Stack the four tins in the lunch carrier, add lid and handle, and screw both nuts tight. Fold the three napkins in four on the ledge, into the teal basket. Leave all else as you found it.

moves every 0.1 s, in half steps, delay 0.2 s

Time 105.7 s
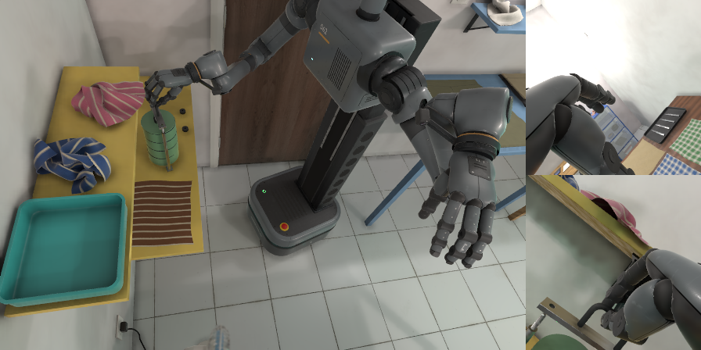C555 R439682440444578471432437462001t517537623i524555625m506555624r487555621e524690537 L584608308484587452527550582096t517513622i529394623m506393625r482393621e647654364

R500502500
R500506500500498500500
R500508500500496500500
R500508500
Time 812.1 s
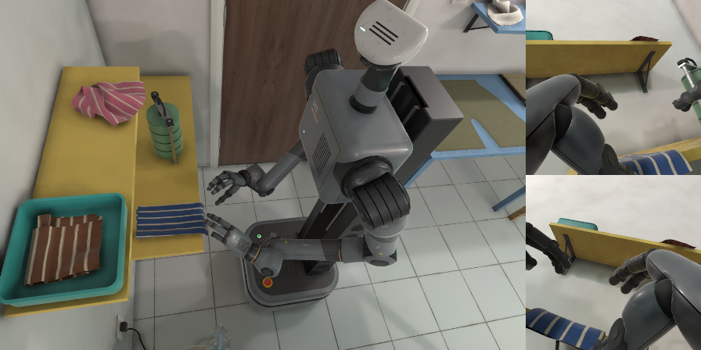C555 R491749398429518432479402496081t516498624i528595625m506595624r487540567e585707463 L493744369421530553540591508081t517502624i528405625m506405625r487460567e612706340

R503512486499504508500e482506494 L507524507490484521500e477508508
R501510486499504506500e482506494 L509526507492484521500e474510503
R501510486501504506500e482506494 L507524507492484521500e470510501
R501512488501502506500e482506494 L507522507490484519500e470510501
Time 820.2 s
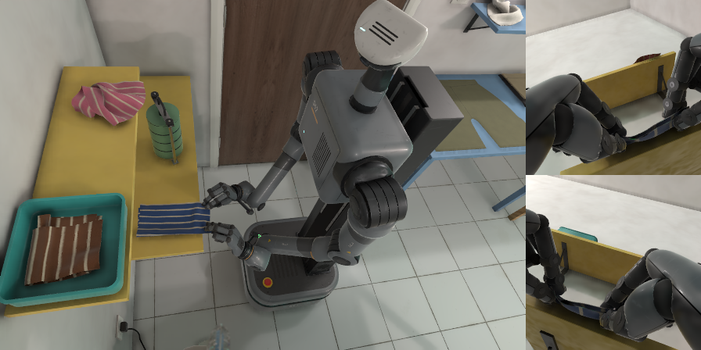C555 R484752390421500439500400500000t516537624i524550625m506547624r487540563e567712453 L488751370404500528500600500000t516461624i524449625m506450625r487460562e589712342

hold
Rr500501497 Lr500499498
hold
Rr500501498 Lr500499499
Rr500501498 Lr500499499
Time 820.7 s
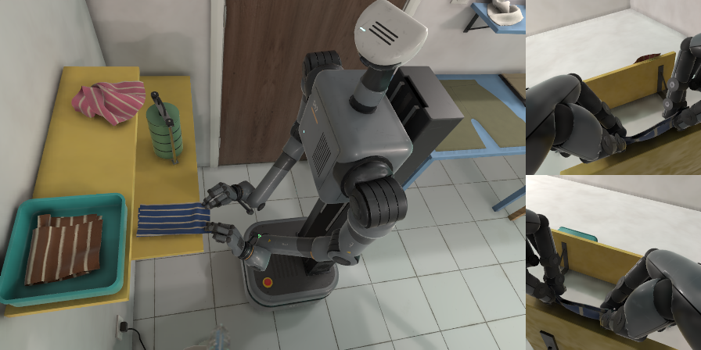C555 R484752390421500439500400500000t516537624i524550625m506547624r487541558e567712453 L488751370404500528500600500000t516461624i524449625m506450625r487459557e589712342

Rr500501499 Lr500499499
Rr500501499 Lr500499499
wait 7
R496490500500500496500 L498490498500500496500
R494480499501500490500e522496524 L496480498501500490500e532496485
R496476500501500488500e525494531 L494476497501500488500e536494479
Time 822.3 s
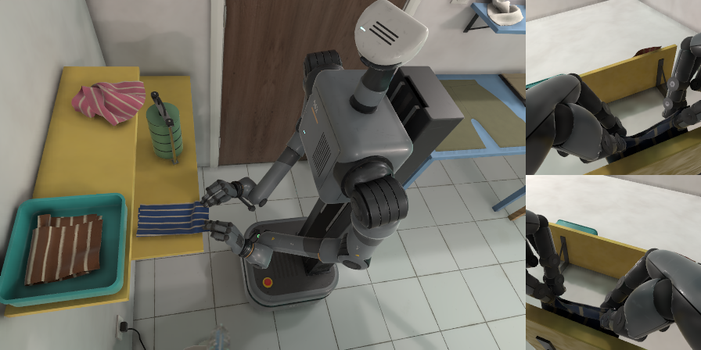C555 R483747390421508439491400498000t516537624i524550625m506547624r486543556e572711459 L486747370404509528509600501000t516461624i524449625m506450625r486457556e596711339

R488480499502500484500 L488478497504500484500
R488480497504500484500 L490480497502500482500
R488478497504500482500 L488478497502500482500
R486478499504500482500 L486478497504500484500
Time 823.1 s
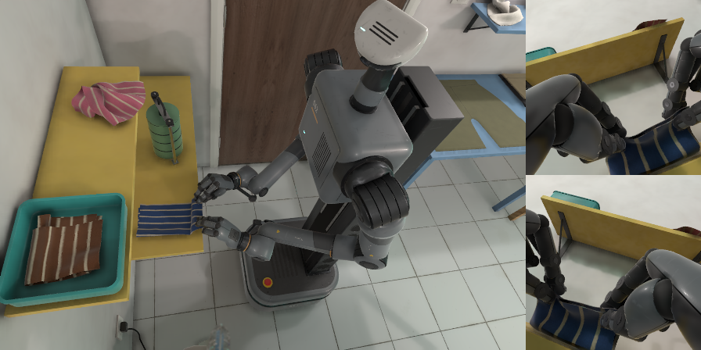C555 R476739389426532440464407493000t516537624i524550625m506547625r486543556e584707462 L480738369410532530536593507000t515461624i524449625m506450625r486457556e608708339

R482476498504500482500 L482476496502500482500
R482478498504500482500 L482478496504500482500
R480478498504500482500 L480478496504500482500
R478482498502500482500 L478480496504498482500
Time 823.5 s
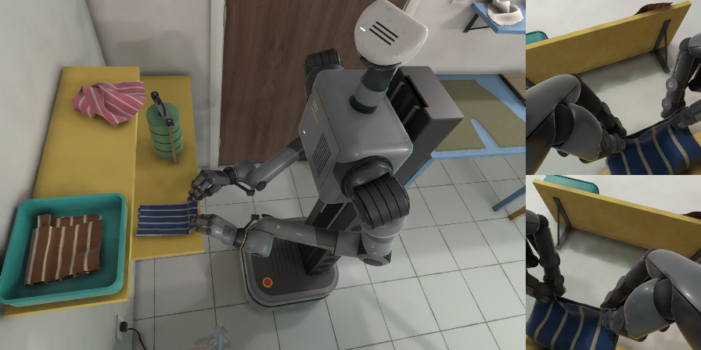C555 R472734388432543441453412491000t516537624i524551625m506547625r486543556e587707461 L476734368415543531548587509000t515461624i524450625m506450625r486457556e610707341

R476486496502500482500 L476486496502498482500
R474488495504500484500 L474490495502500482500
R474488495504500484500 L474490495504500484500
R474488495504500484500 L475488493504500484500
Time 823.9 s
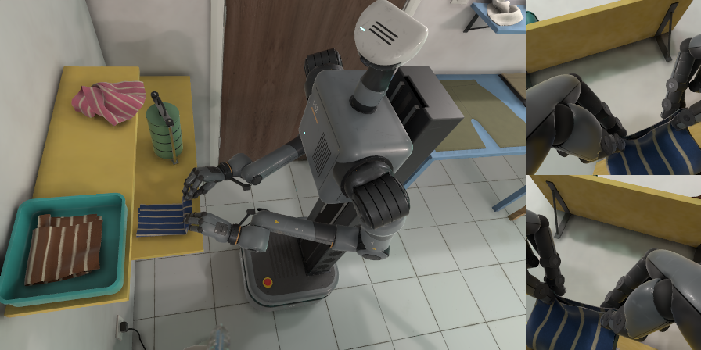C555 R468731387438553442442420489000t516537624i524551625m506547625r486543556e587707457 L471731367422554531559580511000t515461624i524450625m506450625r486457556e608707345

R474488495504500482500 L474488495502500484500
R474490497504500482500 L474490495502500484500
R474490497504500484500 L474490495504500482500
R474488495504500484500 L474488495504500482500
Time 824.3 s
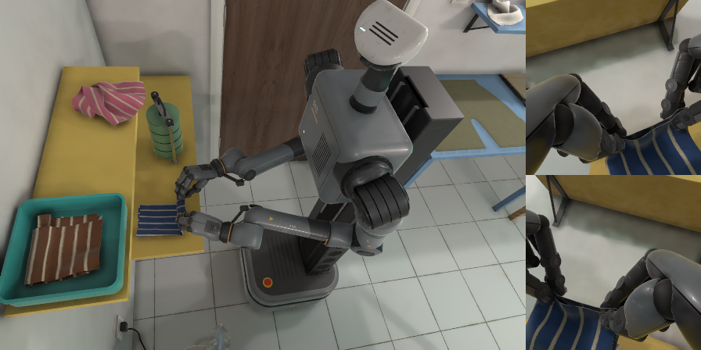C555 R462730386445562444432428487000t516538624i524551625m506547625r486543556e584709452 L466729366428562533568572513000t515460624i524450625m506450625r486457556e604708348

R472490495504502484500 L474490495502500484500e471506507
R472494495502502482500 L472496495502500482500e466508497
R470502495502500480500e463508486 L470502495504500480500e461510492
R468504495504500478500e454510499 L468504495504500478500e457510486
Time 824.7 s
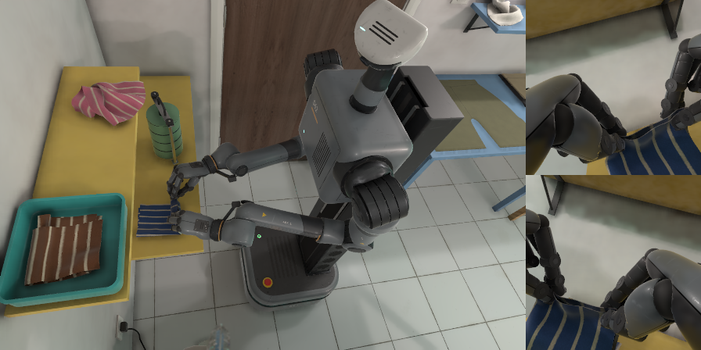C555 R457728385453569445423437486000t516538624i524551625m506547625r486543556e580710446 L460728365437570534577563514000t515460624i524450625m506450625r486457556e597710350

R466506497504500478500e451510503 L468506495504500478500e454510477
R466504495504500480500e447508505 L466506495504500480500e453510471
R466504495504500480500e442508512 L467504493504500480500e449508465
R468506495504500480500e440504518 L469504493502500480500e448506461
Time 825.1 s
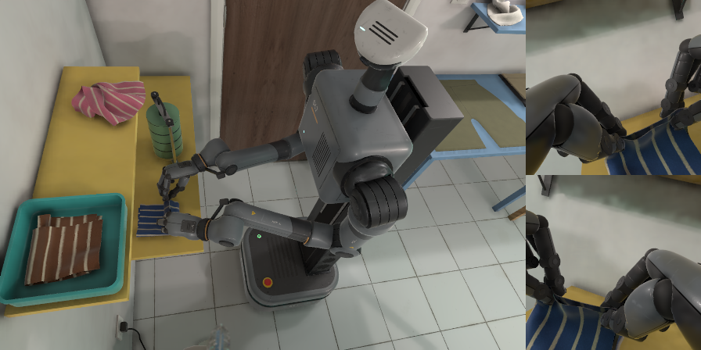C555 R451729384463576447416449485000t516538624i524551625m506547625r486543556e572712446 L455729364447577537585551516000t515460624i524450625m506450625r486457556e590711347

R470506495504500480500e442502518 L470504495502500480500e450502461
R480502498503500488500e463500512 L480504498e466500475
L494500499500500496500e489500491
Le500500498
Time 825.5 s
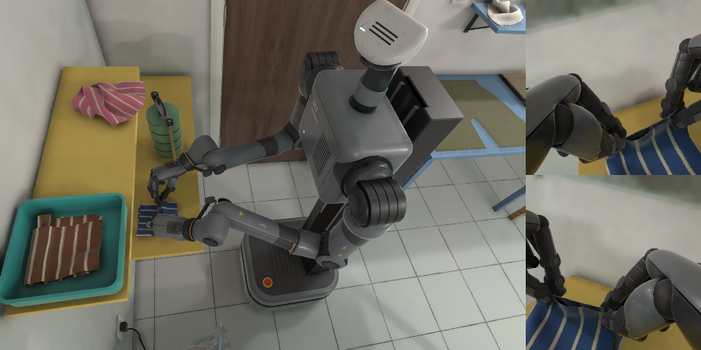C555 R444731383475582449409462483000t516538624i524551625m506547625r486543556e558713449 L448731363459583538591538517000t515460624i524450625m506450625r486457556e578713338

R504498500500500500500
hold
hold
hold
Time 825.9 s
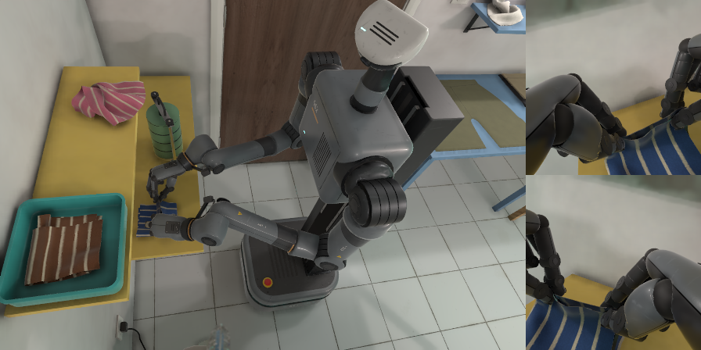C555 R445731383475583449409462483000t516538624i524551625m506547625r486543556e558713449 L448730363459583538591537517000t515460624i524450625m506450625r486457556e578713337

hold
L500498500
hold
hold
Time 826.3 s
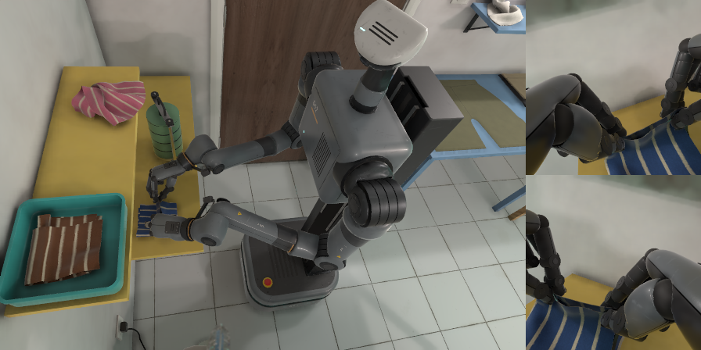C555 R445731383475583449409462483000t516538624i524551625m506547625r486543556e558713449 L448730363459583538591537517000t515460624i524450625m506450625r486457556e578713337

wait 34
R492506499500500496500e485498505 L494506499502500496500e489498491
R484510498501500492500e471498511 L486510497503500492500e478498482
R482512498503500490500e467498513 L480512496501500490500e472498477
R482512498503500488500e467496513 L480512498501500488500e470496477
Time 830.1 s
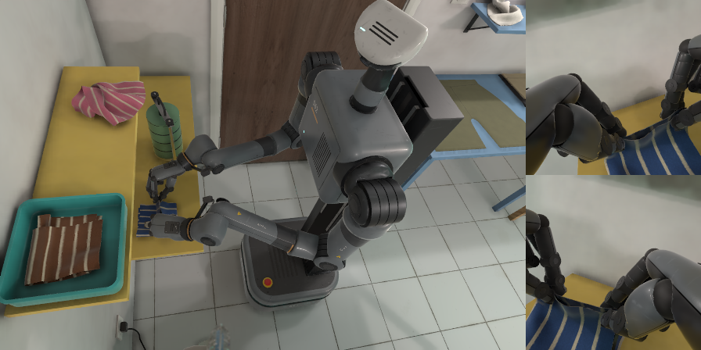C555 R444731383476583449409463483000t516538624i524551625m506547625r486543556e557713450 L448731363460583539592536517000t515460624i524450625m506450625r486457556e577713337

R482512498501500490500e465494513 L482512498501500490500e470494477
R482512498501500490500e464494515 L484510496501500490500e472494477
R484512498501500490500e465494513 L484510496503500490500e472494477
R482510498503500490500e465492513 L482512498503500490500e470492479
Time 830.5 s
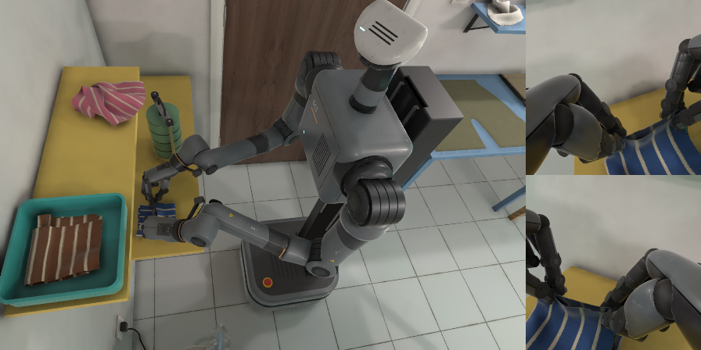C555 R440734382482585451406470482000t516538624i524551625m506547625r486543556e549712452 L444734362466585540594529517000t515460624i524450625m506450625r486457556e571712332

R482512498503500490500e465492511 L482512498501500490500e470492479
R482512498501500490500e467490511 L484512498501500490500e470490479
R486514499501500490500e471490511 L486512499501500490500e474490481
R488516501503500492500e475492510 L488514497501500492500e478492484
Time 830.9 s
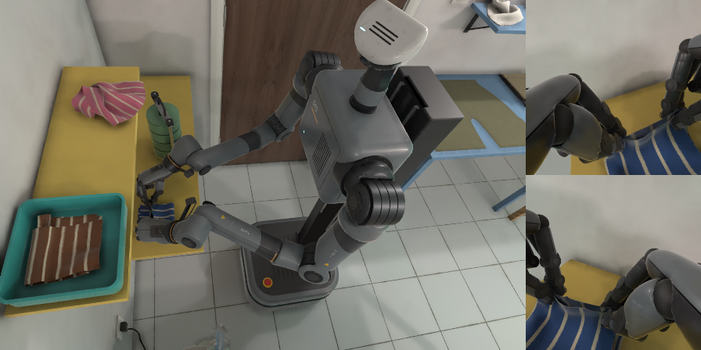C555 R436737382490587452404479482000t516538624i524551625m506547625r486543556e540710455 L440737361473587541596521518000t515460624i524450625m506450625r486457556e563710326

R490518501503500494500e481494504 L488516499503500494500e483494490
R490516499501500494500e484494498 L490518497503500494500e484494496
R488514499501500494500e484494496 L490516497501500494500e484496498
R490514499501500494500e484496496 L490514497501500494500
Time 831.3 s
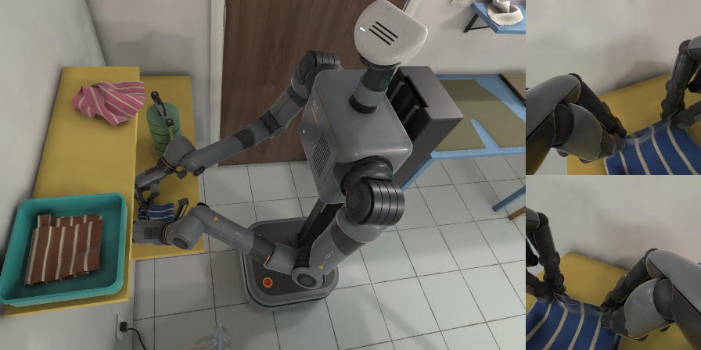C555 R434741381495588453403484482000t516538624i524551625m506547625r486543556e535708456 L438740361478588542597515518000t515460624i524450625m506450625r486457556e559708324

R494510499 L494510499
hold
hold
hold
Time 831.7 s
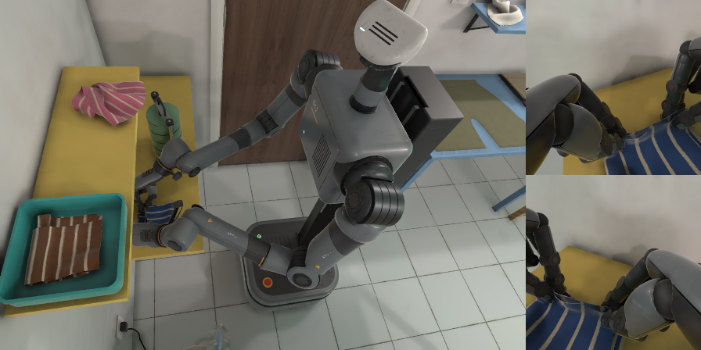C555 R432744381498588453403488482000t516538624i524551625m506547625r486543556e533707455 L436743361481588543598512518000t515460624i524450625m506450625r486457556e557707324

hold
hold
hold
hold
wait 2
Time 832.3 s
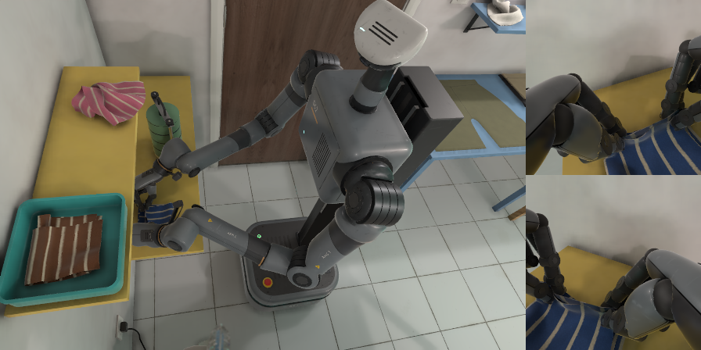C555 R432743381497588453403487482000t516538624i524551625m506547625r486543556e533707455 L436743361481588543598512518000t515460624i524450625m506450625r486457556e557708324

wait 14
R500498502500500504500t504529487i499484493m500487492 L500498500500500504500t505470486i499516493m500513492
R500498500499500508500t502513494i500497498m500501497r500499503 L500498500497500508500t503486494i500502499m500501497r500501503
R500498500499500510500t501488500i502517501m500520500r500500506 L500498500497500510500t502512500i502481502m500486500r500500506
R500498500499500510500t500474501i503527500m500530502r500498509 L500498500499500510500t502525500i503472500m500474500r500502509
R502498500497500508500t500470501i502525499m500525500r500498507 L502498498499500508500t501531500i503472498m500475500r500502507e510502497
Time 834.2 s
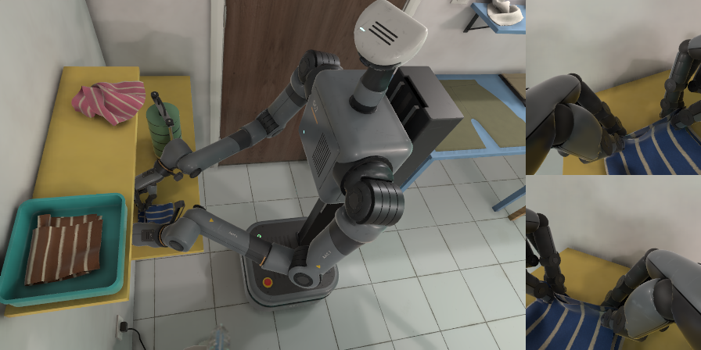C555 R432743381494588453403484482000t517539623i524553625m506550624r487542558e534708455 L436743361478588542597516518000t516459623i524447626m506447625r487458558e558708324

R502498500497500508500t500482500i502516499m500517499 L502498500499500508500t500520500i502485498m500482500e509500491
R502496500497500510500t500494499r500500502 L502498500499500510500t500508500r500500502e509500489
R504498500499500510500m500503500r500500501 L502498500499500510500i500499500e511502491
R504498500499500510500 L504496500497500510500e512502499
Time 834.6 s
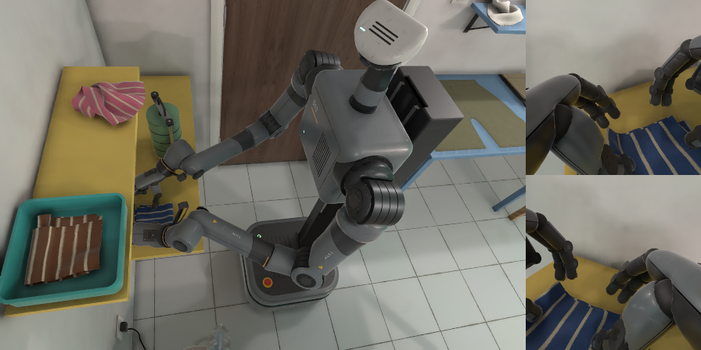C555 R432742381488587451405476482052t517512624i527580625m506580624r487540566e537709456 L436742360471587541596523518052t517488624i527420624m506420625r487460566e560708323

R504498500497500510500 L504496500497500510500
R504498500e510502505 L504498502499500508500
R506500501500500504500e505502509 L504500500
R504498500t500501500e503500508 L504498500500500502500
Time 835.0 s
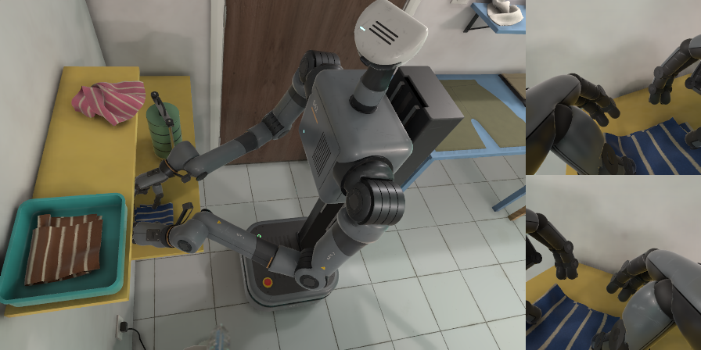C555 R433742381482585450406470482052t517512623i527581625m506581625r487540567e540709455 L437742361466585539594529517052t517488624i527419624m506419625r487460567e562709323

R504498500e504500504 L504498500
Re504500502 L504498500
hold
hold
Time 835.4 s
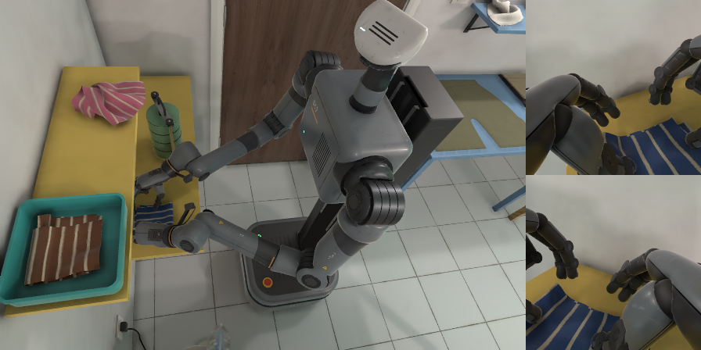C555 R434742381481585451407469482052t517513623i527581625m506581625r487540567e541710457 L437741361465585539594531517052t517488624i527419624m506419625r487460567e564709324

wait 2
R500504500 L500504502
R500510500 L500510502
R500512500 L500512502
R500512500 L500512500
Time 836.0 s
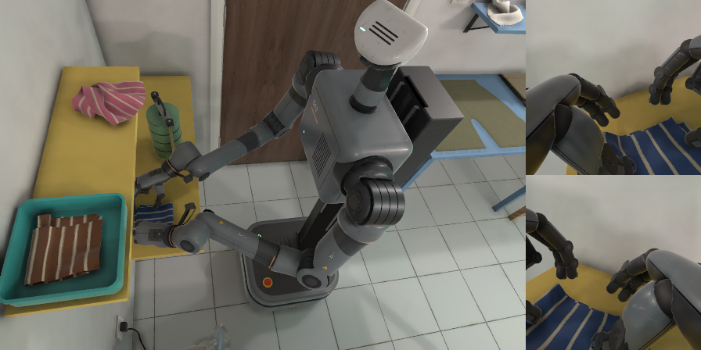C555 R434742381481585451407469482052t517513623i527581625m506581625r487540567e541710457 L438742361465585539594531517052t517488624i527419624m506419625r487460567e564709324

R502512498 L500512500
R502512498 L500512500
L500508500
hold
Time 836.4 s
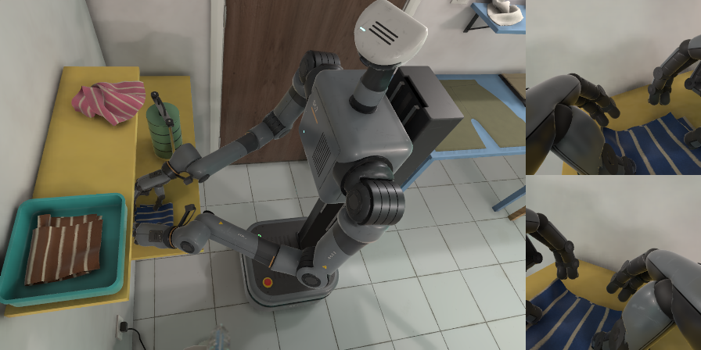C555 R434745381481585450407469482052t517513623i527581625m506581625r487540567e541710456 L437745361465585539594531517052t517488624i527419624m506419625r487460567e564710325

hold
hold
R500502500
R500504500 L500502500
hold
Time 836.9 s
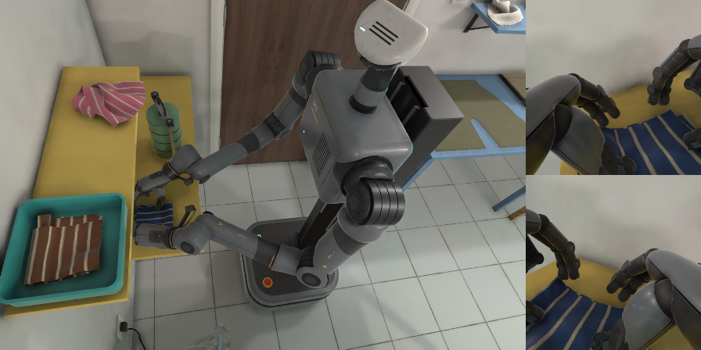C555 R434746381481585450407469482052t517513623i527581625m506581625r487540567e541710456 L437745361465585539594531517052t517488624i527419624m506419625r487460567e564710325

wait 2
R498502500 L500502500t499499499
R498504500 L500504500
Rt499499501
hold
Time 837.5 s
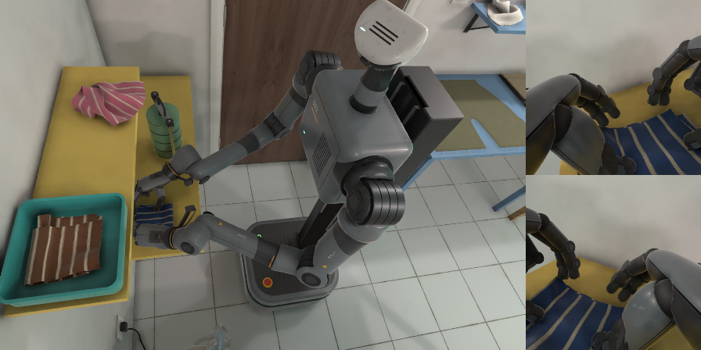C555 R434746381481585451407469482051t517513623i527581625m506581625r487540567e541710456 L437746361465585539594531517052t517487623i527419624m506419625r487460567e564710325

hold
R500504500t499499500
L500502500t499501501
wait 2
Rt498498499
Lt499502500
R502504500
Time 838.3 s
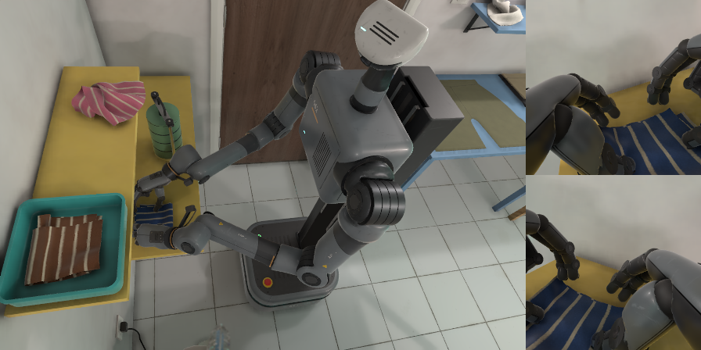C555 R434746381481585450407469482051t517513623i527581625m506581625r487540567e541710456 L438746361465585540594531517051t517486624i527419624m506419625r487460567e564710325

R508504501 L506504501
R516502504 L516504502
R520502504 L520502502t499503500
R522504504 L522502504
R520504502t499497501 L520502504t498504499
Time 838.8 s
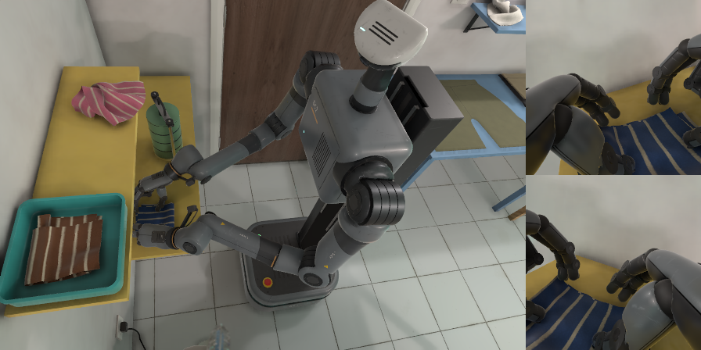C555 R436746382481585451407469482051t517513623i527581625m506581625r487540567e544710456 L440746361465585540594531517050t517486624i527419624m506419625r487460567e566710325

R520504504 L520502504
R520504504 L520504502t498504500
R522504504t499496500 L520502502
R522504502 L520502504
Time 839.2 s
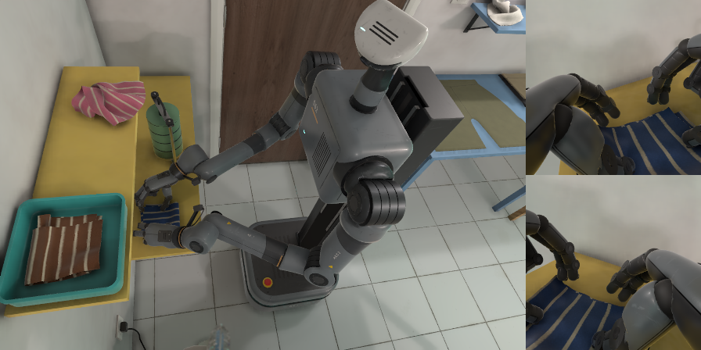C555 R440746382481585450407469482050t517514624i527581625m506581625r487540567e547711457 L444746362465585540594531517051t517487623i527419624m506419625r487460567e571711326

R520504502t498495500 L520504504
R520504504 L520504504t499504500
R520504504 L520504504
R520506504t499495500 L520504504
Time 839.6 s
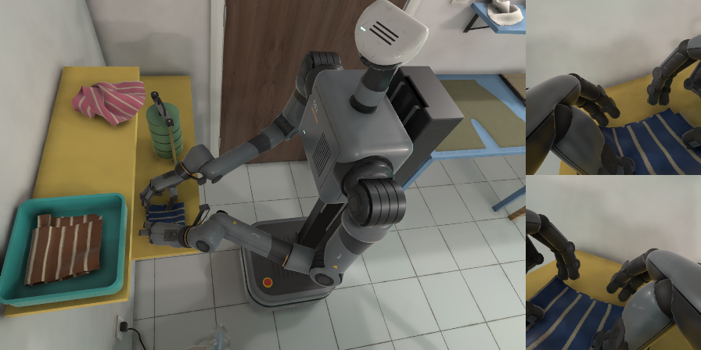C555 R445746383481585450407469482051t517513624i527581625m506581625r487540567e552711458 L449746363465585540594531517051t517487624i527419624m506419625r487460567e575711326

R520506504 L520504504
R520506504 L520504504
R522506504 L520504504
R522506504 L520504504
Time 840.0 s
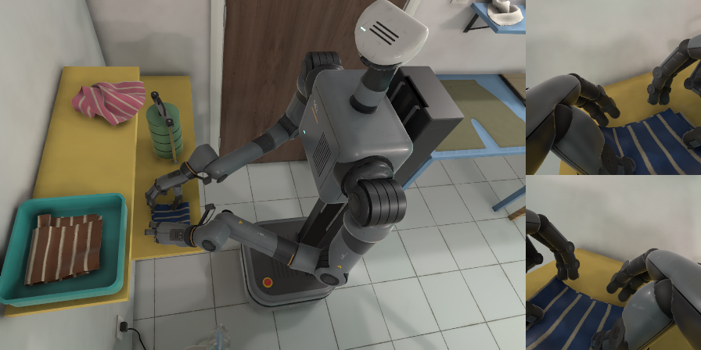C555 R448746384481585451407469482051t517513624i527581625m506581625r487540567e555712459 L452746364465585540594531517052t517487624i527419624m506419625r487460567e578712327

R520506502t498494499 L520504504
R520506502 L520504504
R520506502 L520504504e520500500
R520506504 L520504504t498505500e520500500
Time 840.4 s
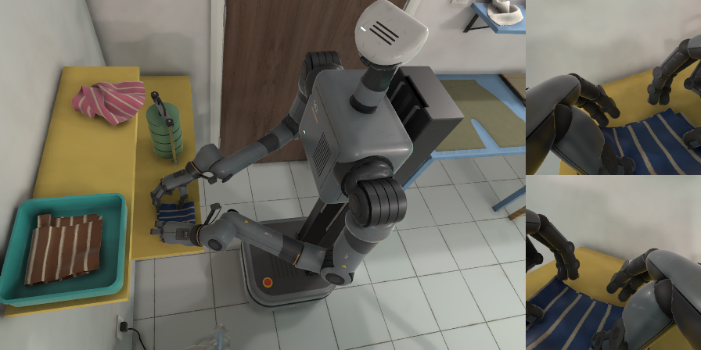C555 R453746385481585451407469482052t517513623i527581625m506581625r487540567e560712460 L457746365465585540594531517052t517487624i527419624m506419625r487460567e583712327

R522506504t498495500 L520504504e520498502
R522506504 L520504504e522498504
R520506502 L520504504e522498504
R520506502t498495501 L520504504e520500504
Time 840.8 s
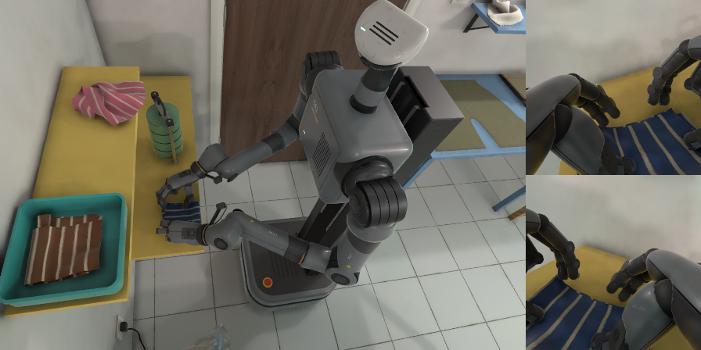C555 R457746385481585451407469482052t517512623i527581625m506581625r487540567e563711461 L460746365465585540594531517052t517487624i527419624m506419625r487460567e586712327

R520506504 L520506504e522498504
R522506504 L520504504e520498504
R522506504 L520506504e522498504
R520508504 L520506504e522498504
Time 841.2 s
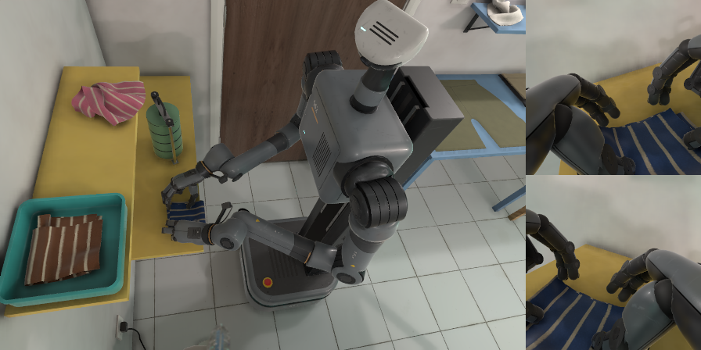C555 R461746386481585450407469482051t517513624i527581625m506581625r487540567e567711462 L465746366465585540594531517052t517487624i527419624m506419625r487460567e590711328

R518508502 L520504504e520498504
R512508501 L512506503e514498503
Le506500503
R502506500
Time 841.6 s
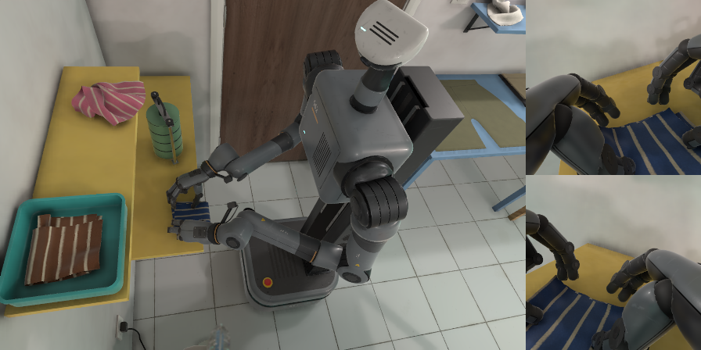C555 R465746387481585450407469482051t517513624i527581625m506581625r487540567e571710462 L469746367465585540594531517052t517487624i527419624m506419625r487460567e594711329

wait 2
Rt498493499
R500504500t498490499i500503500m500503500 L500502500t498508500i500497500m500497500
R502492500500500502500t498484499i501509500m500509500 L502490502500498502500t499515499i501491500m500492500
R504478500500500504500t498478498i501512500m500513500 L504476502500498504500t499521498i501488500m500488500
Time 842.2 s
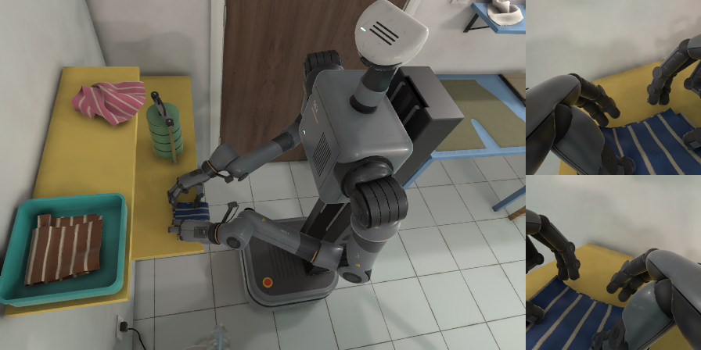C555 R465746387481585451407469482053t517511623i527581625m506581625r487540567e571710462 L469746367465585540594530517053t517488624i527419624m506418625r487460567e594711329

R504466500499500506500t498481498 L504464502499500506500t499518498
R506464501497500508500t501496500 L506462503497502508500t501503500
R520472502496500516500t502506501i500502500 L518472504496500516500t501495501
R536482504496500524500t502509502 L533482507496500524500t501493501i500499500m500499500
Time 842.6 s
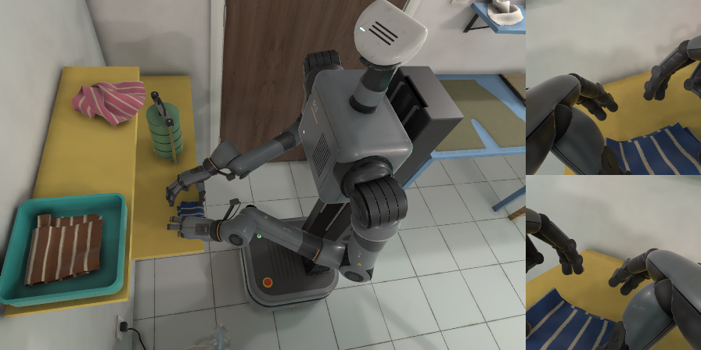C555 R466740387478584450408466483087t515490622i528593625m506594625r487540567e574710463 L470739367462584539592534517085t516508622i528407625m506407625r487460567e596710330

R544486506495500528500t501506501 L543486508495500528500
R546486507495500528500 L545486509495500528500
R544488506495500528500 L544488506495500528500
R540490506493500527500 L542492506495500528500
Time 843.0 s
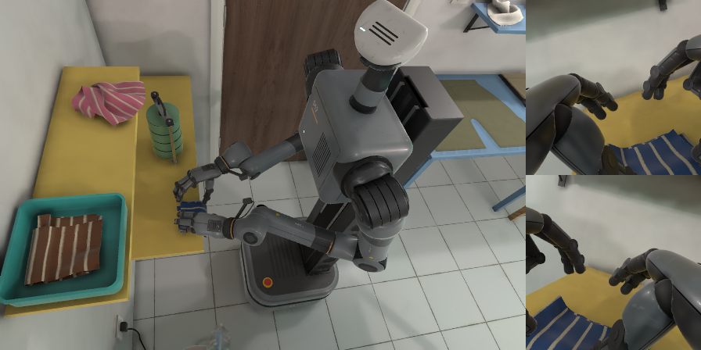C555 R474736388463577448416449484079t517499624i528594625m506594625r487540567e588706460 L477735369447577536585551516079t517501623i528406625m506406625r487460567e610707339

R534502505493500527500 L535504508495500528500
R528514505495500528500 L527514507497500528500
R524520504495500528500 L526520505497500528500
R524520504493500527500 L524520504495500528500e507488529
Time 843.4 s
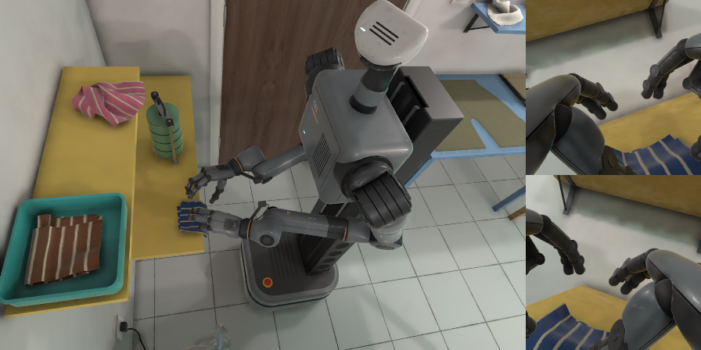C555 R481735390448565445428432486078t517499624i528594625m506594625r487540567e600702454 L484735370432566533572568513079t517501623i528406625m506406625r487460567e619701354

R524520504493500527500 L524520504495500528500e503494506
R524518504495500528500 L524520504495500528500e500500496
R524518504495500528500 L524520504495500528500e497504490
R524520504495500528500e489508507 L522518504495502528500e494510481
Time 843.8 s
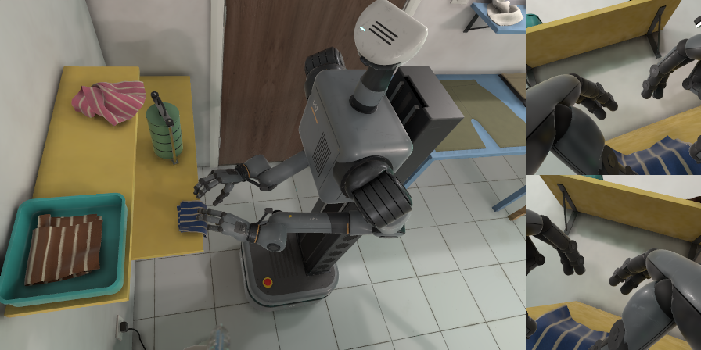C555 R485739391436551442444418490078t517499624i528594625m506594625r487540567e602700450 L489738371420551531556582511079t517501623i528406625m506406625r487460567e620699358

R516522504495500526500e478514518 L516520502495502526500e486516475
R510524501496498524500e468518521 L510522501496500524500e477520470
R506524499496498524500e460520520 L506524503496500524500e471522467
R506524501495500526500e456522520 L504524502495500526500e465524466
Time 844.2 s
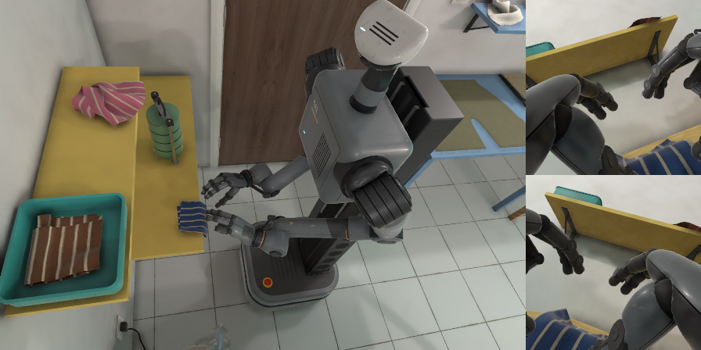C555 R489742391428537441459409492078t517499624i528594625m506594625r487540567e600702451 L493741372412537530541591508079t517501623i528406625m506406625r487460567e618701354

R504524502495500526500e452522519 L504524502495500526500e461524466
R504524500498500524500e448520517 L506524501496500524500e457522466
R506524501496500524500e444520515 L506522503496500524500e453520467
R506524503496500524500e441518508 L504522502496500524500e449520471
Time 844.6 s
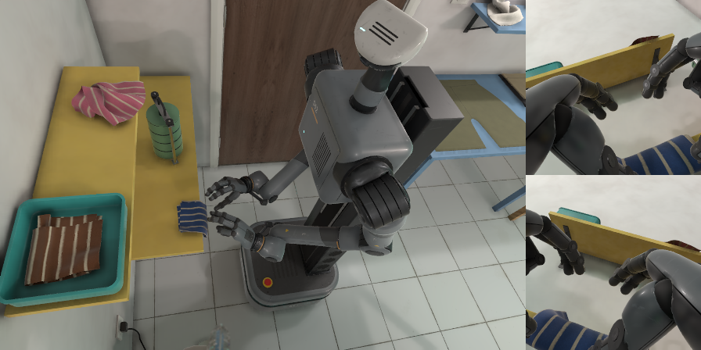C555 R490746391423521440477403496078t517499624i528594625m506594625r487540567e591706455 L494746372406521528523597504079t517501623i528406625m506406625r487460567e611706347

R498526502498500520500e444518496 L500526502496502520500e444518478
R492526499498500516500 L494528499496502516500e443516486
R492526497499498514500 L492528499499500514500e444512496
R494524497499498512500 L492524499499500512500
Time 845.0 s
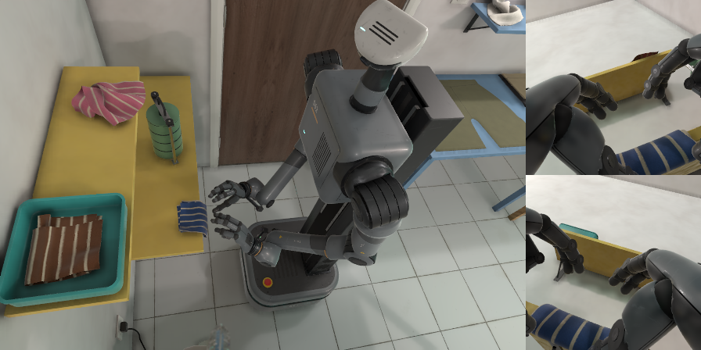C555 R490751392421506440493400498078t517499624i528594625m506594625r487540567e579710456 L494751372404507528507600501079t517501623i528406625m506406625r487460567e600710341

R496516500499500508500 L496514500
R498506500 L498504500498500502500
hold
L500500500500500500500
